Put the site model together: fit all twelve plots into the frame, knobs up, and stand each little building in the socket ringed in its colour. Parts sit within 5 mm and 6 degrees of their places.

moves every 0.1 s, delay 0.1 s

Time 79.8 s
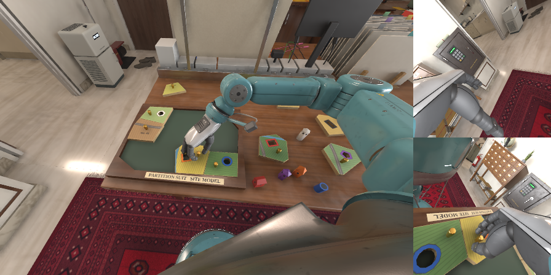C554 R492598305496600495412494453023t515527624i524565626m506566626e585554319 L379532170500600500588500452096t515512623i521394624m504394625e426544132 E478554

Rt500495500
hold
hold
Rt500499501
R500495500t499500501
R500487500
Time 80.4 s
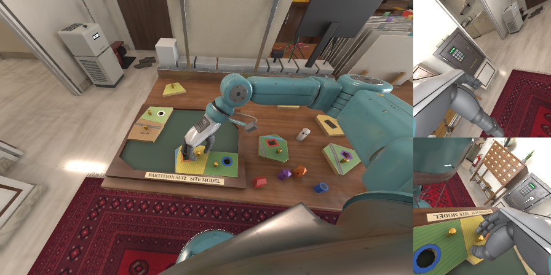C554 R492598305496600495412494453029t515522624i524566626m506566625e585554319 L379532170500600500588500452096t515512623i521394624m504394625e426544132 E478554

R505478507500503500500t500504500
R513473519500509499500t500505500
R521477531500514500500t500505500
R527488540500518500500
R530496544500521499500e529490484
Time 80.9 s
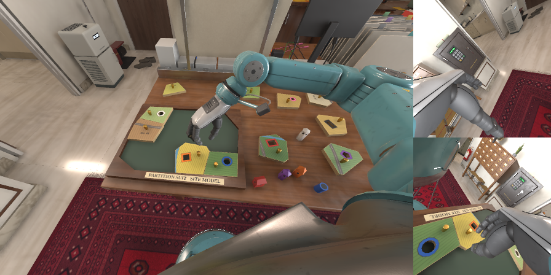C554 R499587314495600496406494466024t515527625i524566626m506566625e591549317 L379532170500600500588500452096t515512623i521394624m504394625e426544132 E478554

R529499544501522499500e525490485
R528500542501523499500e521492486
R528501542501524499500
R528500541501525499500
R528500540500526498500
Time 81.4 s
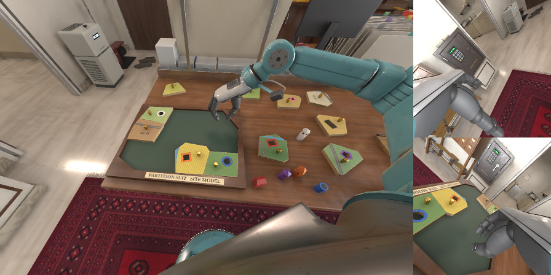C554 R514587338495600499400496509023t515528625i524566626m506566625e604545309 L379532170500600500588500452096t515512623i521394624m504394625e426544132 E478554

R527500540500526498500
R526500541501525499500
R527500541501525499500
R527500540500525499500
R528500540500525499500
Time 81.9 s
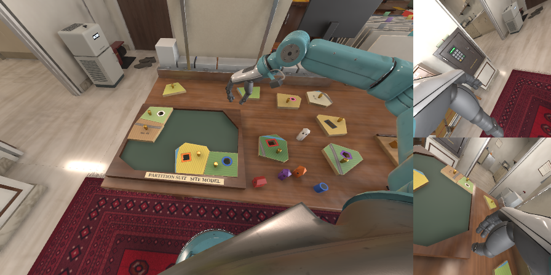C554 R528587360497600500415498553023t515528625i524566626m506566625e609543306 L379532170500600500588500452096t515512623i521394624m504394625e426544132 E478554

R528500542500525499500e497496503
R528500543500524499500
R528500544501522499500
R528505543500520498500
R527511541500518499500
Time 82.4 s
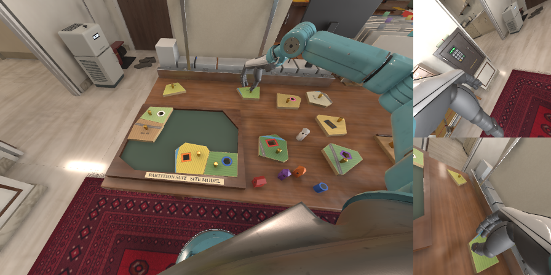C554 R543587383499600500446499584023t515528625i524566626m506566625e606542308 L379532170500600500588500452096t515512623i521394624m504394625e426544132 E478554

R521516532501514499500
R512518518501509499500
R504515507500504499500
R501508502
hold
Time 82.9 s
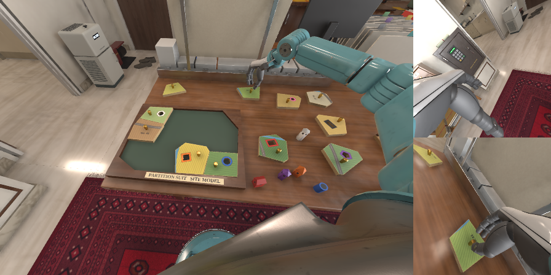C554 R551595394500600499463501593023t515528625i524566626m506566625e601545312 L379532170500600500588500452096t515512623i521394624m504394625e426544132 E478554

R500500500501500500500
hold
hold
R499507499
R500514499
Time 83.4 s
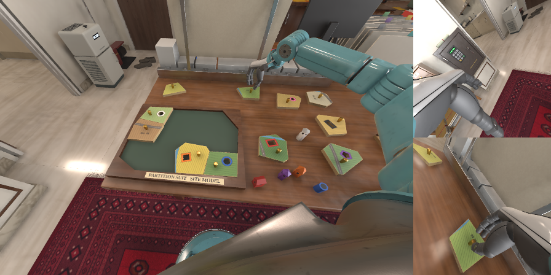C554 R551595395500600500463500593023t515528625i524566626m506566625e601545312 L379532170500600500588500452096t515512623i521394624m504394625e426544132 E478554

R500518499
R500516499
R500510499
hold
hold
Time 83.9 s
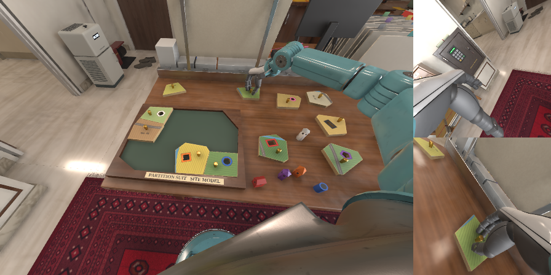C554 R551602394500600500463500593023t515528625i524566626m506566625e601548311 L379532170500600500588500452096t515512623i521394624m504394625e426544132 E478554

R500501500t500503500i500496500m500498501
Rt500505500i500494500m500496501
Rt500506500i500494500m500495500
Rt500506499i500493499m500494499
Rt500506499i500493499m500494499
Rt500506500i500494500m500495500
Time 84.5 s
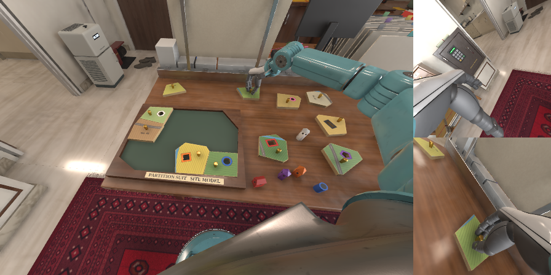C554 R551602394500600500463500593012t515533625i524559626m506560625e601548311 L379532170500600500588500452096t515512623i521394624m504394625e426544132 E478554

Rt501500500i500499500m500495500
Rt500503499i499499499m500499499
Rt501508497i499497498m500497498
Rt501513495i498495498m499496497
R500499500m499495497
R500490501t501512496i499494498m500494497
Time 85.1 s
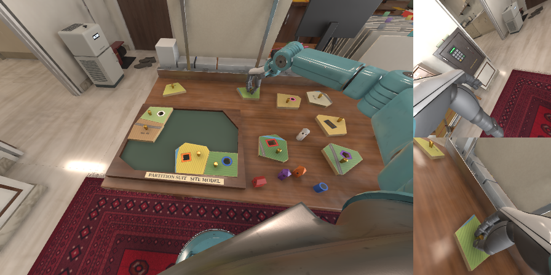C554 R551602394500600500463500593005t515536624i524555625m506557625e601548311 L379532170500600500588500452096t515512623i521394624m504394625e426544132 E478554

R499479500i499493498
R492467493500498500500t501511497e504486499
R484461484500494500500
R474470475500486500500
R467484468499479500500
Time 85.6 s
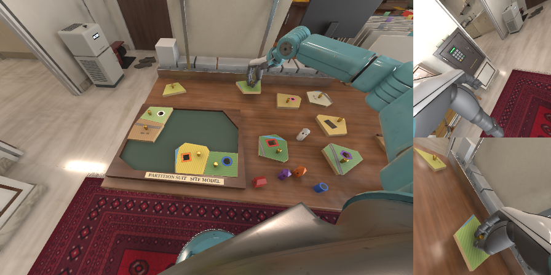C554 R548590391500600501459500591004t515536624i524554625m507557625e602543311 L379532170500600500588500452096t515512623i521394624m504394625e426544132 E478554

R464494465499474500500
R465498466500472500500
R467500467500471500500
R467501468499470501500
R468500469499469501500e490502507
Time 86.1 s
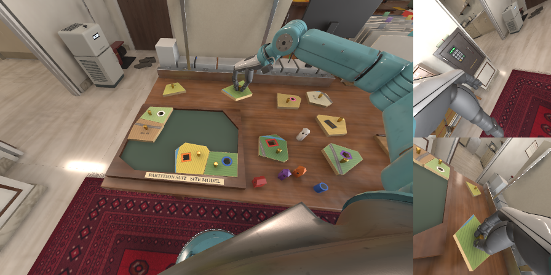C554 R530585373501600501423500563004t515537624i524554625m507557625e603543311 L379532170500600500588500452096t515512623i521394624m504394625e426544132 E478554

R469500470500468500500e487501509
R470500471500468500500e484502511
R470501472499468500500
R470500472499468500500
R471499472500467500500
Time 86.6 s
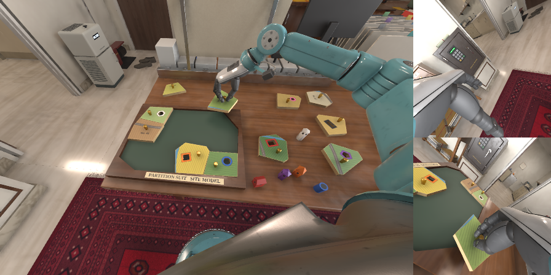C554 R514586357500600500400500510004t515537624i524554625m507557625e595545315 L379532170500600500588500452096t515512623i521394624m504394625e426544132 E478554

R472499472500467501500
R471500472499468501500
R471501472499468500500
R471500472500468500500e461500512
R471499472500468500500e458498511
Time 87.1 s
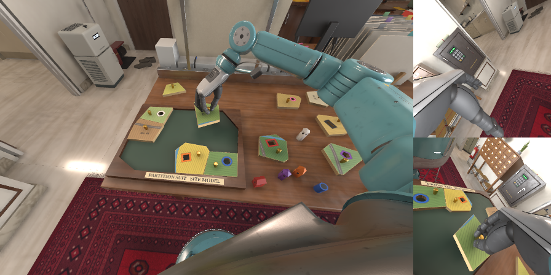C554 R498586341500600500413500451004t515537624i524554625m507557625e579548322 L379532170500600500588500452096t515512623i521394624m504394625e426544132 E478554

R471499472500468500500e455499509
R470501471500468500500e454500506
R469500470500469500500
R469499469500469500500
R468500469500470500500
